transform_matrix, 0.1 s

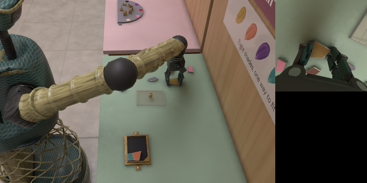R 811 -100 22, 1 0 -100, -99 14 -1, 54. Base. Camera 332 -1133 1052, 19 68 -71, 97 -25 1
matrix: -0.137 -0.991 0.006 0.811 -0.991 0.137 -0.004 -0.100 0.003 -0.006 -1.000 0.022; gripper: 0.054
base: 0.000 0.000 0.000

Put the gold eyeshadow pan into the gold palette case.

matrix: -0.136 -0.991 0.006 0.811 -0.991 0.136 -0.004 -0.100 0.003 -0.006 -1.000 0.024; gripper: 0.049
